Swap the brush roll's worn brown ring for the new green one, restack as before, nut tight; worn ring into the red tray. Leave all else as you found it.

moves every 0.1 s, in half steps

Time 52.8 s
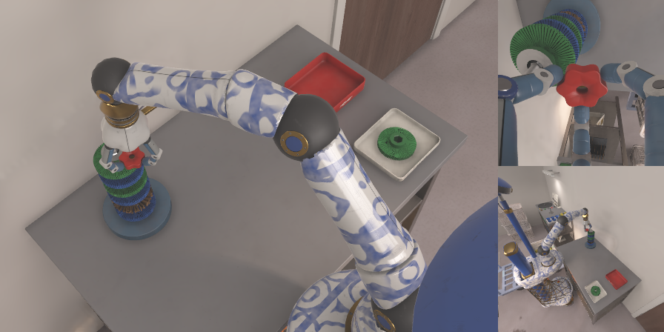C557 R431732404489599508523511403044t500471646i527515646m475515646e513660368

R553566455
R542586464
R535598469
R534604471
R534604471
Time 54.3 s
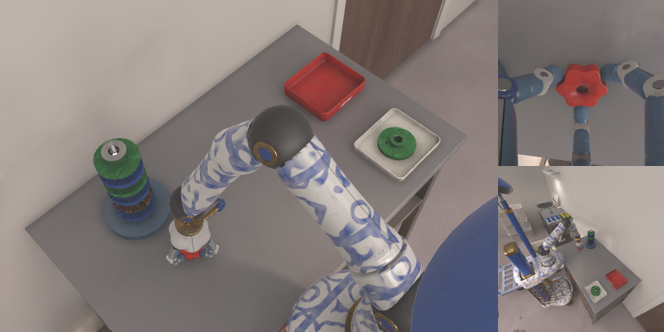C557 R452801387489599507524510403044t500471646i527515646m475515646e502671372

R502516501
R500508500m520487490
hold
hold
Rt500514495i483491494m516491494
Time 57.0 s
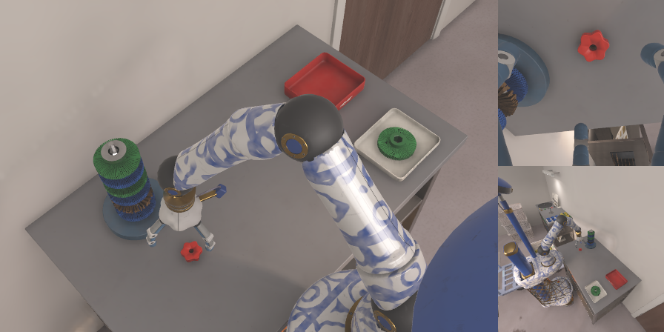C557 R449776389491599506486505401128t500427647i562536647m438536647e512659366

R482412514490578500500t500500499
R481412516489580502500
R483412517490580500500
R481412516493578500500
R481414516493578500500
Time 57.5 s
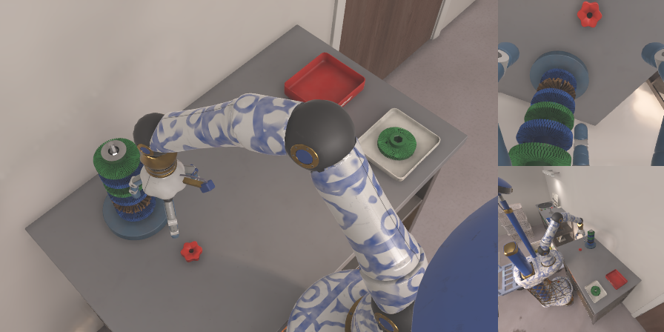C557 R445752392493600504423497436128t500428646i562536647m438536647e514653359

R481416519493580500500
R476422522493580500500
R462440534494580498500
R449460549497578498500
R436480560497578498500
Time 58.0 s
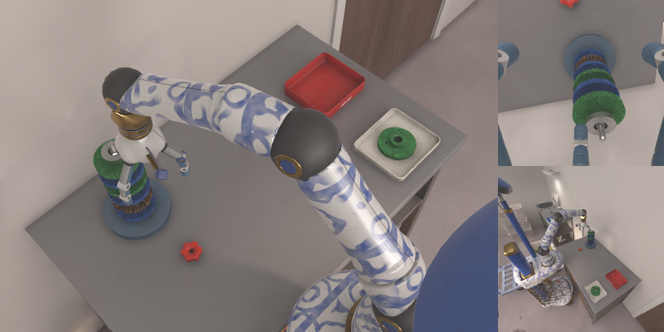C557 R436734400496600501400496505128t500427646i562536647m438536647e508657359

R433494565498576499500
R439510559498566499500
R451522546500550500500
R471526529502530501500
R488524513502512501500
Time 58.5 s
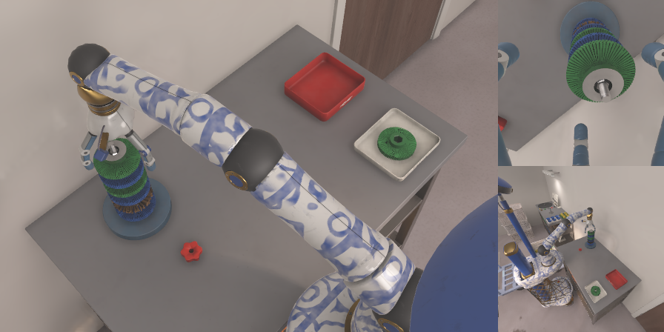C557 R422736413498600501416498555128t500427646i562536647m438536647e491680367

R496514505
hold
R500502500500500500500
hold
Rt500504501i498499500m502499500
R500504500i497498501m503499501
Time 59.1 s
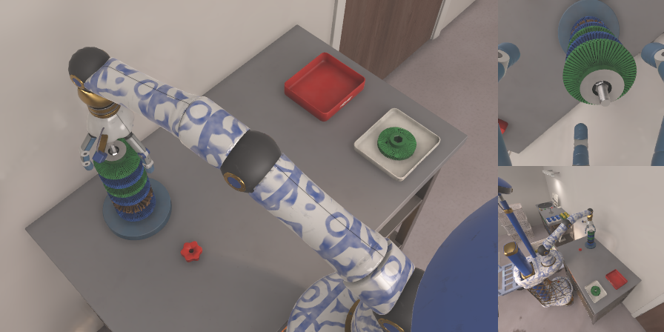C557 R422738413498600501417498556127t500428646i562536647m438536647e491681368

R502512501t500509502i490494502m510494502
R502528501t500499500i499499500m501500500
R500538500t500504501i493496501m506496501
R500540500t500497499i504502499m496502499
R500536500t500502500i498499500m502499500
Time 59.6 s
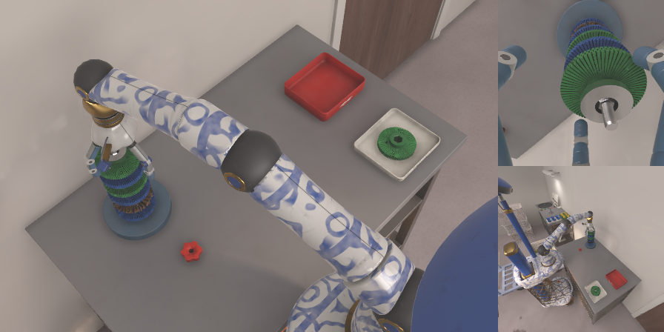C557 R422745413498600501417498556114t500434648i555532648m444532648e491681368

R500524500t500498499i504503499m496502499
R500512500m497502499
R501504498t500498499i503502499
hold
R500500500
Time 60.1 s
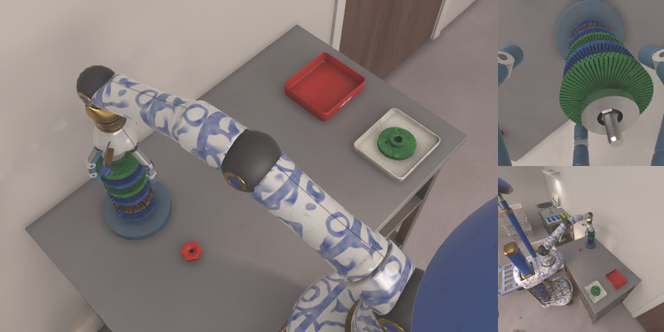C557 R422749413498600501417498556122t500431646i559534647m440535647e491680368

hold
Rt500505500i498499500m501499500
R500498500t500507500i493496500m506496500
R500496500i491495500m509495500
Ri496497500
R500500500i500501500m499501500
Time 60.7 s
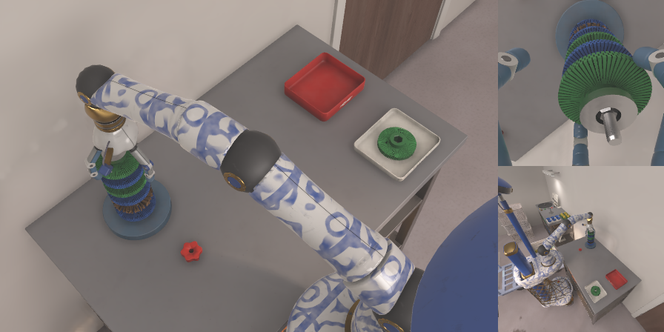C557 R422749413498600501417498556111t500438646i556531646m444531647e491681368

Ri500501500
R500500500t500502500
Rt500503500
Rt500503500
Rt500501501i495498501m504498501
Rt500503501i490495501m509495501
Rt500507501i486492501m513493501
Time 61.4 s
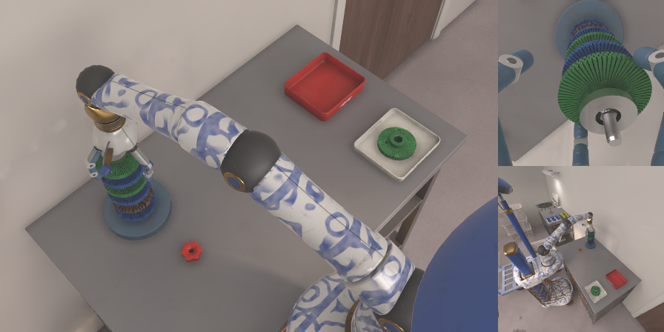C557 R422749413498600501417498556110t500441647i555532647m443532647e491681368

Rt500507500
R502498501
hold
hold
hold
R501496498
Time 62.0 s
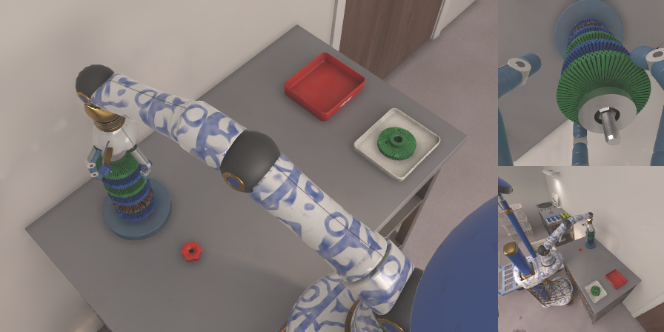C557 R422749414498600501417498556102t500448647i555529647m445530647e491681368

R500492500
R502478501
R502464501
R502454501
R500448500
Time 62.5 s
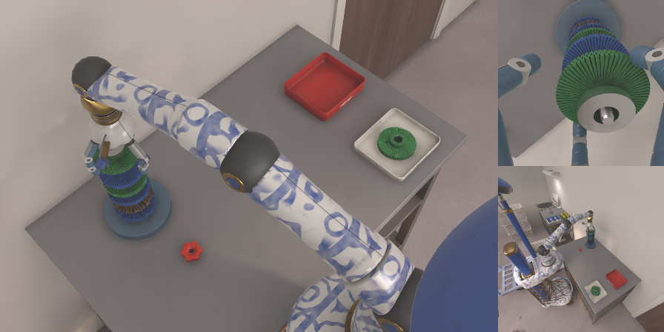C557 R421742414498600501417498556101t500448647i555528647m445530647e490682368

R500446500
R500450500
R500462500
R500476500
R501488498
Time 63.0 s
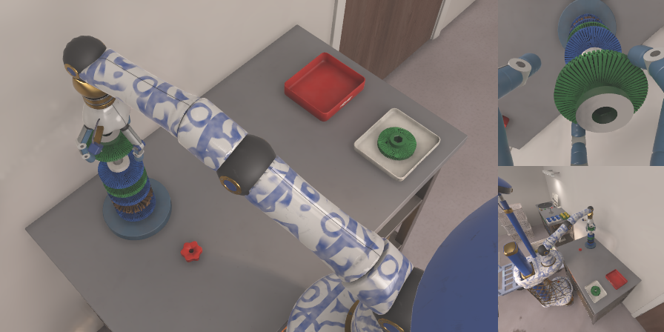C557 R421732414498600501417498556101t500448647i554527647m444528647e489685369

R501496498
hold
hold
R508498499
R520498493502498501500
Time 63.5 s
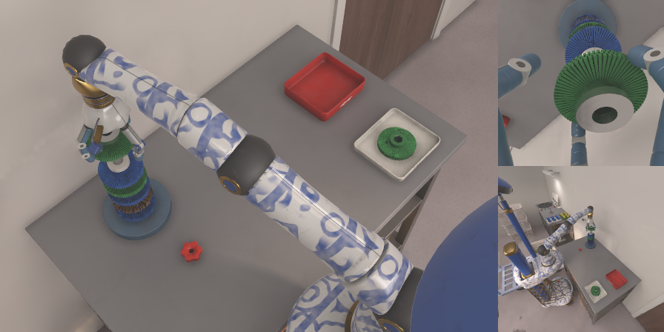C557 R422731414498600501417498556101t500448647i554527647m444528647e490683369

R543496482
R565496473
R582500466
R589506464502500501500
R583522464
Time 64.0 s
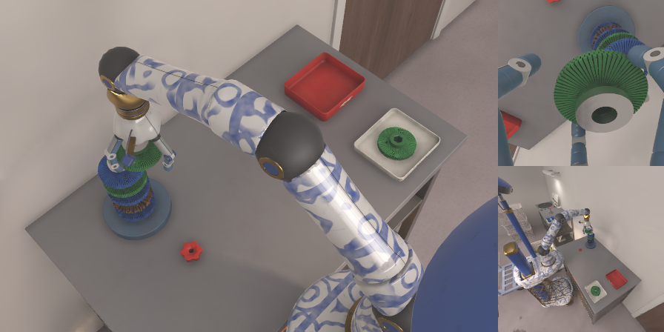C557 R439732407497600503417496555101t500448647i554527647m444528647e507658359

R579540467
R571560471
R567572473
R565578473
R565578473
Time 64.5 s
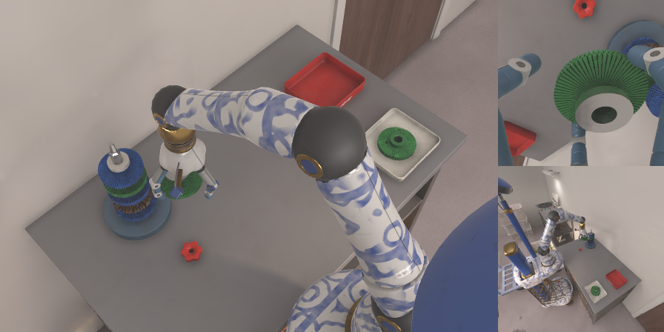C557 R456747400497600503417496555100t500448647i554527647m444528647e517649354

R565580473
R563578475
R562578473
R563578472
R562580473
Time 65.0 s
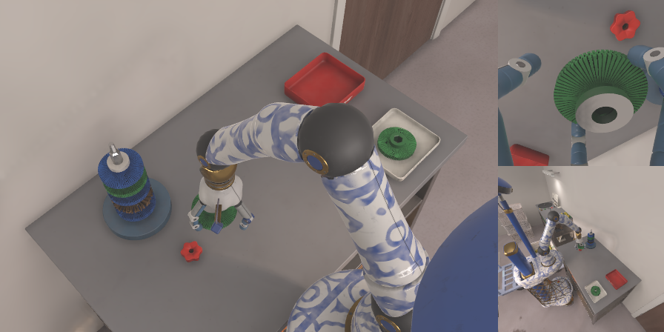C557 R475771392497600503417496555100t500448647i554527647m444528647e519649355

R561578475499500502500
R551576478
R539574484
R523572489
R511566496
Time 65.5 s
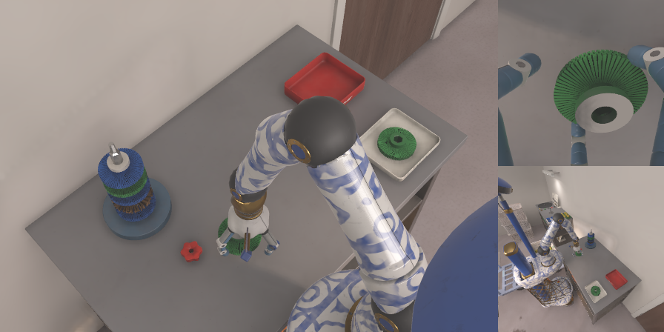C557 R486792387497600502417496555100t500448647i554527647m444528647e514656363

R504560498501500498500
R500552500500500497500
R500538500498500496500
R500522500498500496500
R500512500
